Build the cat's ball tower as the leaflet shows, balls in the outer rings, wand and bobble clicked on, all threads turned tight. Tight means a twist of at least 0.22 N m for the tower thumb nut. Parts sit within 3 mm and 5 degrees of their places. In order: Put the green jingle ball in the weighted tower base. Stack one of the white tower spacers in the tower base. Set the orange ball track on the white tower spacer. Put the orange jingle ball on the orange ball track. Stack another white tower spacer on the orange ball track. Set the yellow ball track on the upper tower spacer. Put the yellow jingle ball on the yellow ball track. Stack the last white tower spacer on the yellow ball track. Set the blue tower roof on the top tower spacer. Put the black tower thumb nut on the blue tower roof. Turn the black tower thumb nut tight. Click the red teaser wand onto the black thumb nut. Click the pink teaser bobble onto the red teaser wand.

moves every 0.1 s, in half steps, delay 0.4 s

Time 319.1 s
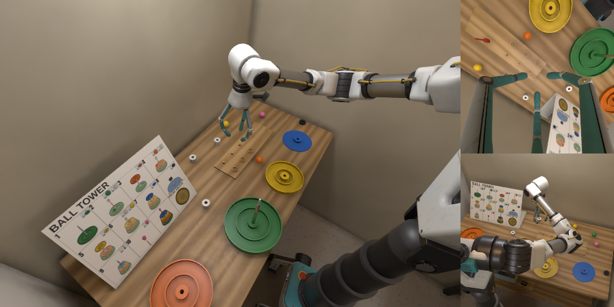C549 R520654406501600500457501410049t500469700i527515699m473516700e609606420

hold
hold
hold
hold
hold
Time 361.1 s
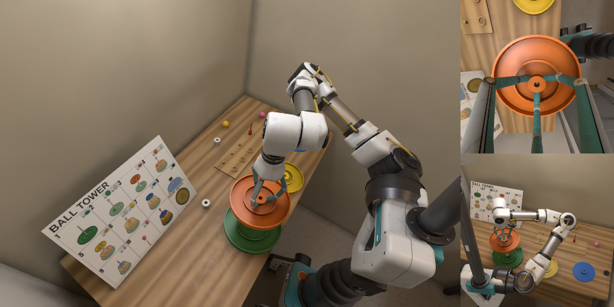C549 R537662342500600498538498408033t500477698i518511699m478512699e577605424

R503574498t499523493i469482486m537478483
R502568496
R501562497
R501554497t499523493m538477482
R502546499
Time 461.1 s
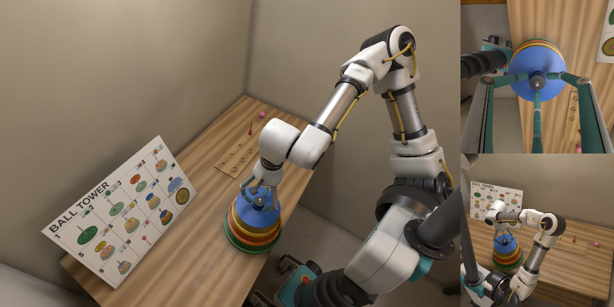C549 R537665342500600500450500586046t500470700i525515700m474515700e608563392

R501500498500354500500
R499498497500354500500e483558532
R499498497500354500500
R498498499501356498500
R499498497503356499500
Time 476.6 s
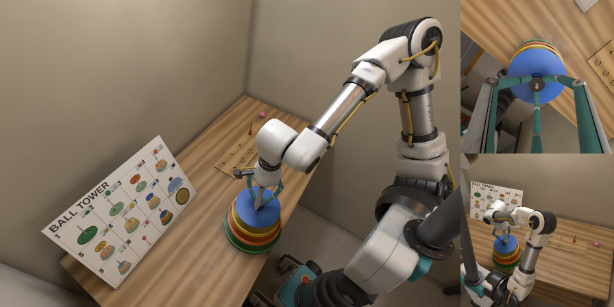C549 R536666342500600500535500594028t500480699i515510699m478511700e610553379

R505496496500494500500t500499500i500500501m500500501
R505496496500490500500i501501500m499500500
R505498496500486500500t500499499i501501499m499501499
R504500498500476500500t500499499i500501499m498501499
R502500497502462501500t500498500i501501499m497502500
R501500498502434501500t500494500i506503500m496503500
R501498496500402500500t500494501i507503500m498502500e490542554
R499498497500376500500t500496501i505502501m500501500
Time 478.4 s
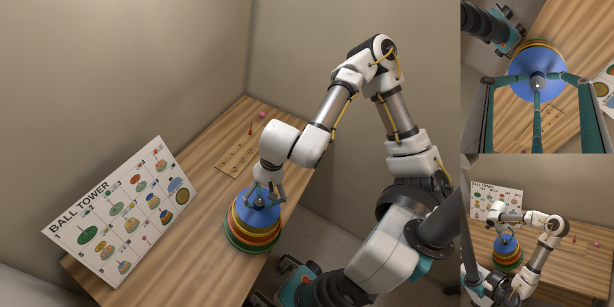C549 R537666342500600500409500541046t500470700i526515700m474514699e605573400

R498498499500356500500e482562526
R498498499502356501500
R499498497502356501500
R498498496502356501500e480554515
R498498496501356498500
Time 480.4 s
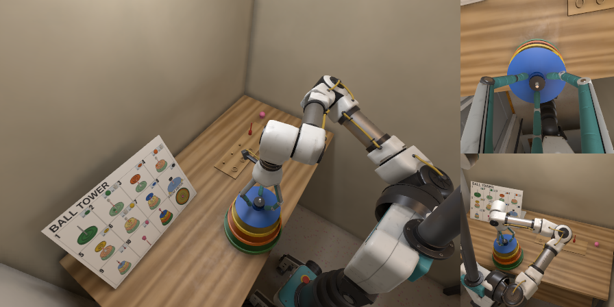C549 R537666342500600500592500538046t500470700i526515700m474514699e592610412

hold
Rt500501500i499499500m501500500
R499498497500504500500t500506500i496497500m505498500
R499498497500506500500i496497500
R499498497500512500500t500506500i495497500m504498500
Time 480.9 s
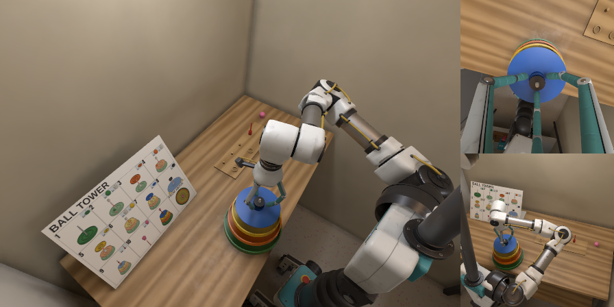C549 R537666342500600500575500566046t500470700i526515700m474514699e591613412

R499498497500518500500t500506500i495498500m504497500
R499498497500532500500t500506500i495498500m504497500
R499498497500550500500t500502500i499500500m501499500
R498500499500580500500t500512496i486492495m514491495e513472502
R500500500500608500500t500522491i473484488m527483488
R500500500500630500500t500530487i463479482m536478482
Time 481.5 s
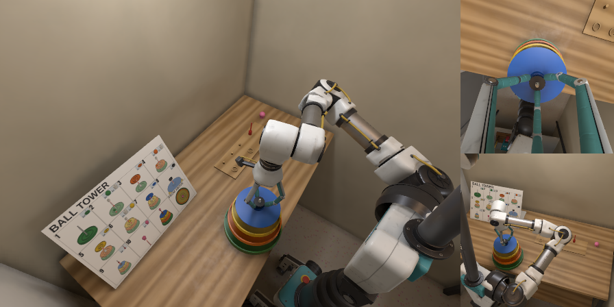C549 R537666342500600500578500562033t500478700i520511700m479512700e591613412

R501498498500640500500t500529489e518456498
R501498498500644500500t500525491i469482486m531480486
R501496498500644500500t500526490i467480484m533479484e520446492
R501496498500644500500t500519494i475485490m525483490
R501496498500644500500
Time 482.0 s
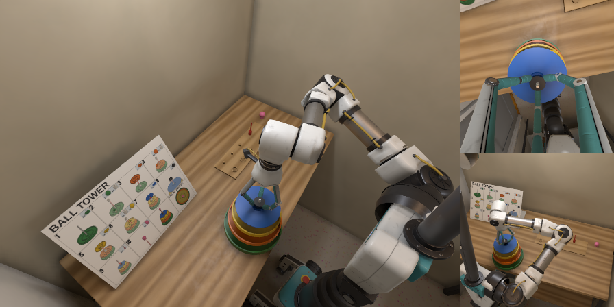C549 R536666342500600500599500512029t500481699i518511699m481512699e593608412

R501496498500646500500e520448489
R499496497500646500500
R499496497500646500500
R499496497500644500500e520448485
R499498497500644500500t500521493i472485488m526482488
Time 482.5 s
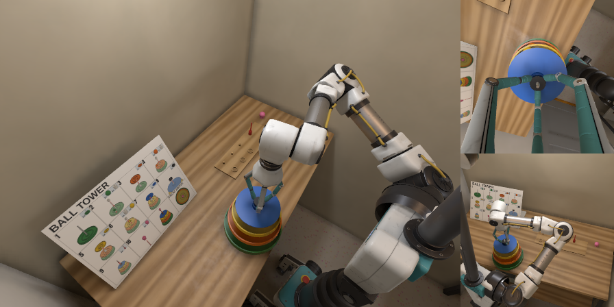C549 R537666342500600500565500424029t500481699i518510699m481512699e597598411

R499496497500644500500t500519494i473486490m524483490e522440476
R499496497500646500500t500522492i469484487m527481487
R499496497500646500500t500525491i466483485m531479485
R499496497500646500500t500527489i463481482m534477483e518442466
R499496497500644500500t500527490
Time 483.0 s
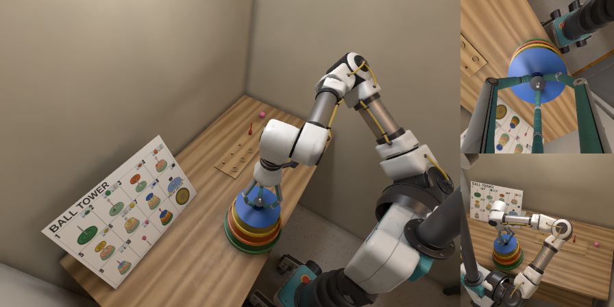C549 R537666342500600500473500404029t500481699i519510699m482512699e601587408

R499496497500644500500e520436458
R498496499500644500500
R498496499501644498500e518436449
R498496499501646498500
R498496499500646500500e519436438
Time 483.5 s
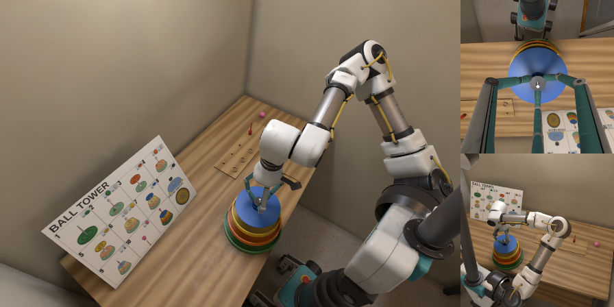C549 R537666342500600500405500470028t500481698i518511699m482512699e604576402

R498496499502646501500
R498496499502644501500e514450444
R498496499502644501500e509466460
R498496499500644500500e504480476
R500496500500638500500
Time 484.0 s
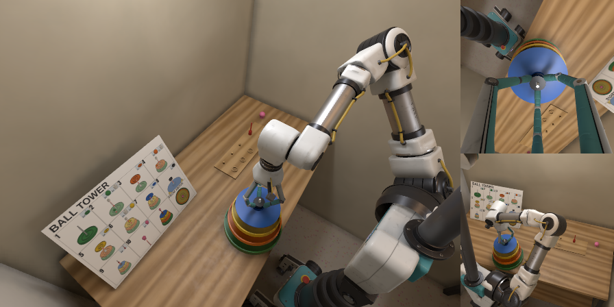C549 R537666342500600500416501555028t500480699i518510699m482512699e607563392

R500496500500602500500
hold
hold
hold
Ri465480483m536480483
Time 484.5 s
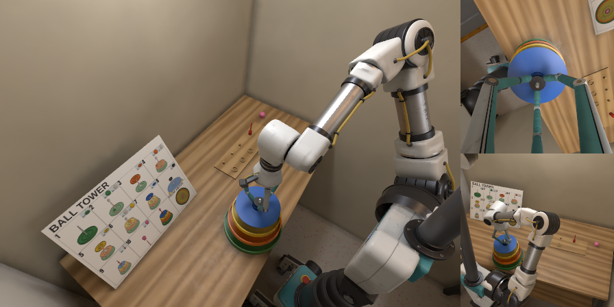C549 R537666342500600500509500600028t500480699i517511699m481511699e609555383

hold
Rt500521493i473485489m528484489
R501496498500496500500t500507498i491495497m510494497
R501496498500494500500t500499500i500501500m499500500
R501496498500490500500t500499500i501501500
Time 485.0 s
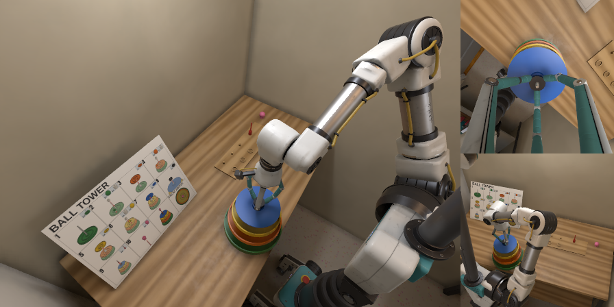C549 R537666342500600500534500594028t500480699i517511699m481511699e610553380

R501496498501486498500t500499500i501501500m499501500
R501498496501472498500t500499500i502501500m499501500
R501498496501452498500t500496500i505502500m496503500
R502500497500420500500t500494500i505502500
R501500498500390500500i504502500e489550561
R501500498500370500500t500498500m499501500
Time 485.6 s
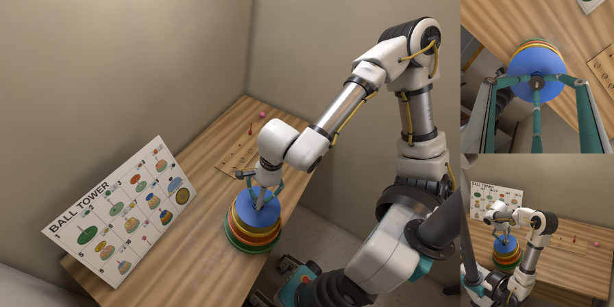C549 R537666342500600500530500595034t500477699i519512699m479511699e610554381

R499498497500360500500
R501498496500356500500e482566561
R499498497500356500500
R501498498500356500500
R499498497500356500500e483564546
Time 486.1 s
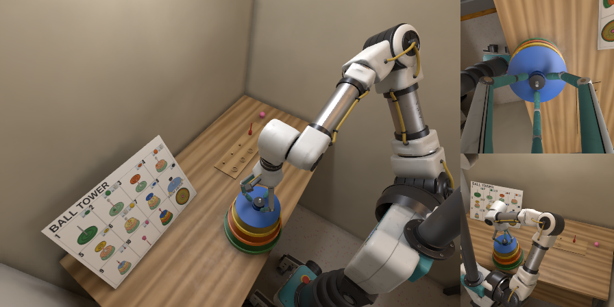C549 R537666342500600500467500594045t500471699i525515699m475514699e608561390

R501498498500356500500
R499498497500356500500
R499500497500354500500e482562534
R498500499501354498500
R498498499502354501500
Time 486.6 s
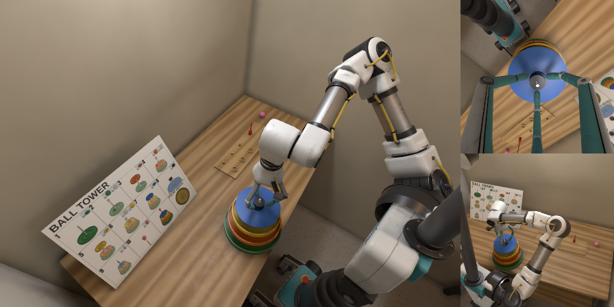C549 R537666342500600500406500534045t500471699i525515699m475514699e605574401

R499498497500356500500
R499498497500356500500e482560522
R499498497501356498500
R499498497502356501500e484550516
R499498497500354500500
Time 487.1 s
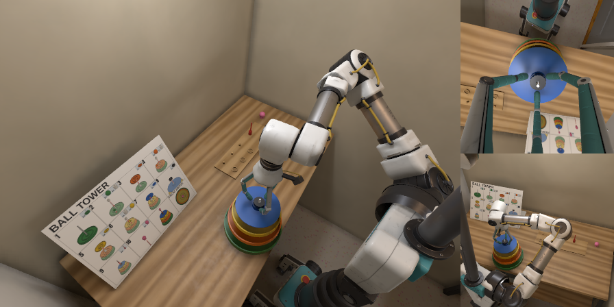C549 R537666342500600500420500440045t500471699i525515699m475514699e601586407

R499498497500354500500
R498500496500354500500e483554510
R498500496502356501500
R498498496502356501500
R501498496502356501500e485548504
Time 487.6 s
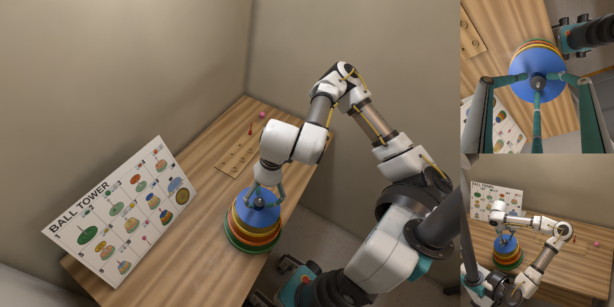C549 R537666342500600500516500401045t500471699i525515699m475514699e597597411

R501498496501354498500e493522503
R501498496500354500500e499510502
R501498496500354500500
R499500497500356500500e493528503
R499500497500362500500
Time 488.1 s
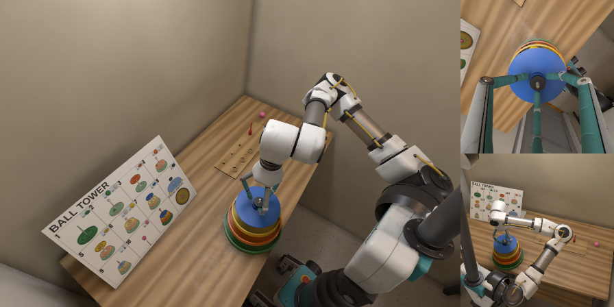C549 R537666342500600500591500459045t500471699i525515699m475514699e594607412

R499498497500400500500
R501498496500442500500
hold
hold
hold
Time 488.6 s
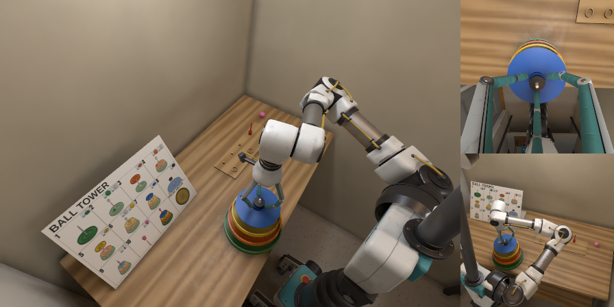C549 R537666342500600500585500553045t500471699i525515699m475514699e592611412

hold
R499498497502502501500t500502500i498499500m502499500
R499498497502506501500t500504500i496498500m504498500
R499498497500510500500t500504500m504498500
R499498497500518500500t500504500i497498500m504498500
R499498497500532500500t500504500i497498500m504498500
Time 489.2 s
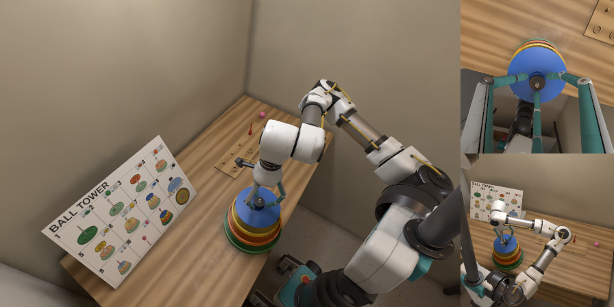C549 R537666342500600500575500566045t500471699i525515699m475514699e591613412

R499498497500550500500t500504500i497498500m504498500
R499498497500580500500t500504500i497498500m499500500
R499500497500608500500t500504499i494497499m506495498e516464501
R500500500500630500500t500514495i481490493m519487492
R501498498500640500500t500519493i474487489m528482488
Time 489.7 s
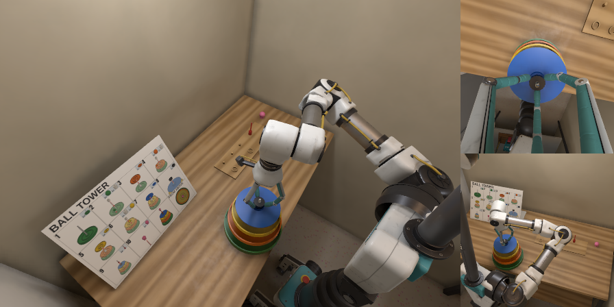C549 R537666342500600500581500559034t500477699i520512699m479512700e592613412

R501498498500644500500i473488490m526483489e519452496
R501498498500644500500i474490491
R499498497500646500500
R499498497500646500500t500516495i473491491e520450492
R499496497500646500500
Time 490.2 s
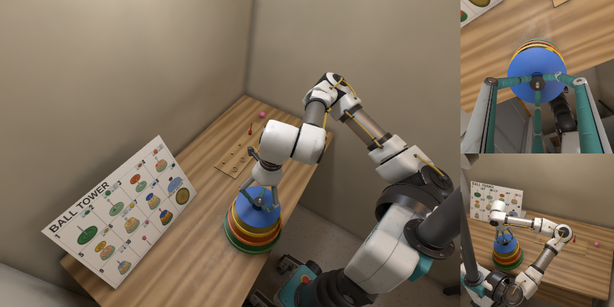C549 R537666342500600500600500493029t500480698i519509699m481512699e594606412

R499496497500646500500
R499496497500646500500t500519494i469489488m529480488e517450485
R499496497500644500500t500518494i470491489m527481489
R499498497500644500500t500520493i466489487m530479487e519444479
R499496497500646500500t500523491i463487484m534478484
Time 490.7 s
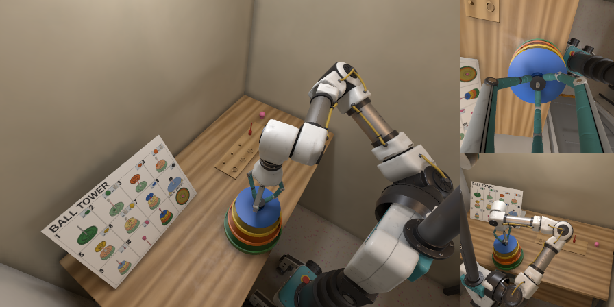C549 R537666343500600500549500413029t500481698i519509699m481513699e597596410

R498496496502646501500t500524491i461487483m535477483e523438474
R498496496502646501500
R498496496502646501500i460488483m535476483e522438469
R497496498500646500500
R497496498500646500500e522438462
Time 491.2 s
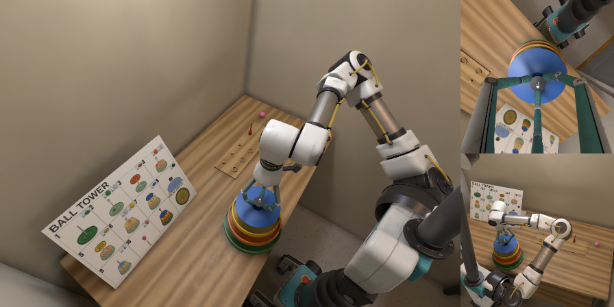C549 R537666342500600500455500411029t500481698i519509699m481512699e601585407

R497496498500640500500i459491483m534475483
R499498497500472500500e499514512
Ri457494483m531472484
Ri457492482
hold
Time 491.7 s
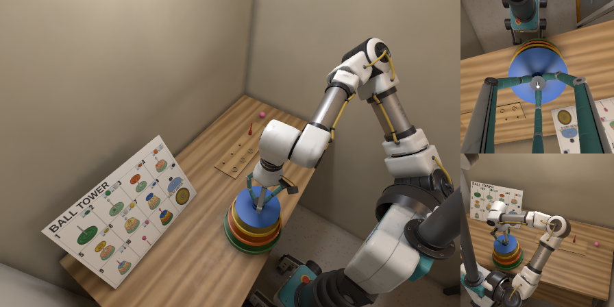C549 R537666342500600500402500479028t500481698i520508699m483514699e604574400

Ri466483484m537480483
Rt500516495i480487492m526488491
Rt500504499i496496499m507498499
Rt500499500i501500500m500501500
Rt500499500i501501500m500501500
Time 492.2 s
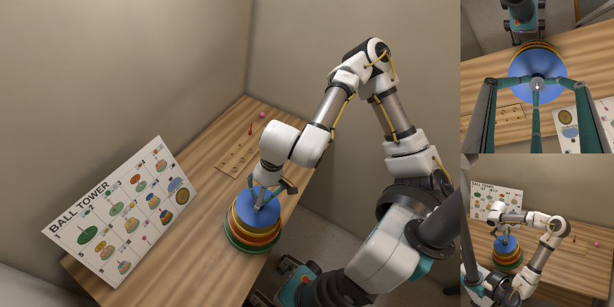C549 R537666341500600499402500480029t500481698i511517698m478508699e604575401

Rt500499500i501501500m499501500
Rt500498500i501501500m498501500
Rt500495500i506501500m496503500
Rt500494501i509499500m498503500
Ri508497501m499503500
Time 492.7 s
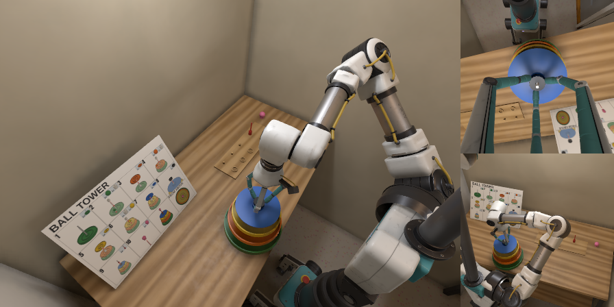C549 R537666342500600500403500477033t500478698i514517699m477510700e604575401

hold
hold
Ri500499500
R499498497t500499500
R498498499502500501500m501501500
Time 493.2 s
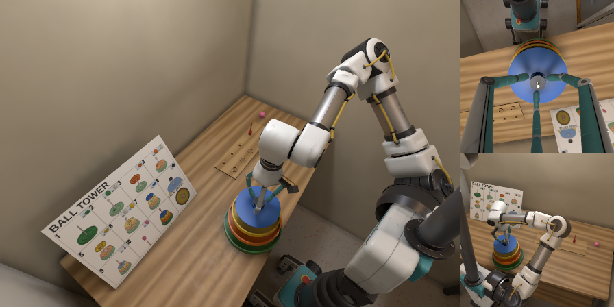C549 R537666342500600500403500477045t500472699i524517699m474513700e604575402

R497498501503496499500
R499498502503478499500
R498498499503454499500
R499498497500422500500
R499498497500398500500e487546525
R499498497500382500500
R499498497501376498500e489548526
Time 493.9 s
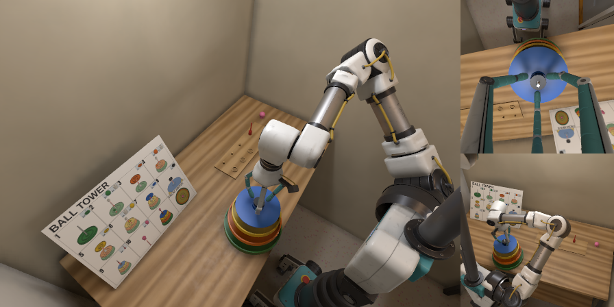C549 R537666343500600501404501472046t500471699i525515700m475515700e604575401

R501498498501374498500
R499498497501372498500
R499500497501372498500e484554520
R499500497501372498500
R499500497501372498500e487546515
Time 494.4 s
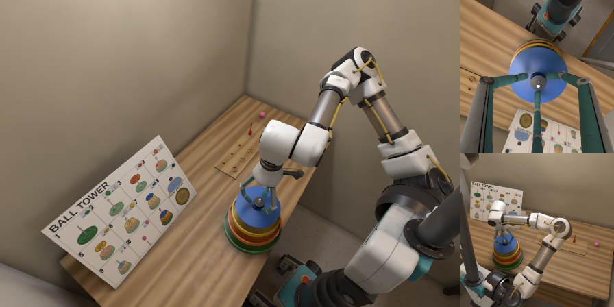C549 R537666343500600501446501416046t500471699i525515700m475515700e601584406

R499498497498384499500
R499498497500418500500
R499498497500456500500
hold
hold
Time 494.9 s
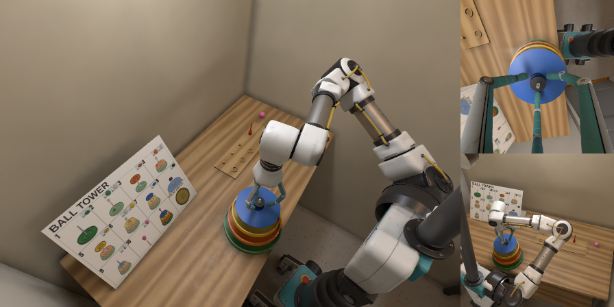C549 R537666343500600501530501405046t500471699i525515700m475515700e598593410

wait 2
R499498497500504500500t500503501i496497500m504497500
R501498496500506500500t500504501i495497500m505497500
R502498497500510500500t500505500i495497500m505497500
R501500498500512500500t500506500i495497500m505497500
R501500498500514500500t500506500i495497500m501499500
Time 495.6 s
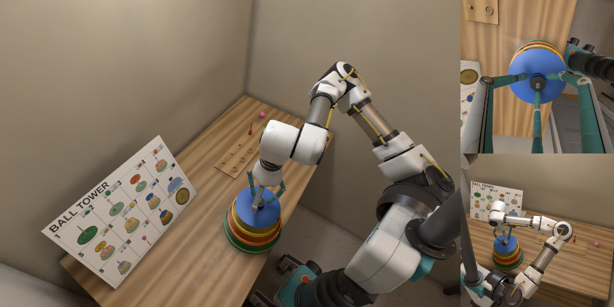C549 R537666343500600501555501416046t500471699i525515700m475515700e597597411

R499500497500516500500t500506500i499499500m501499499
R499498497500522500500t500502500
R499498497500526500500t500511496i485492495m517490495
R499498497500530500500t500521492i471484488m529482489
R501498498500532500500t500529488i461479481m538477482
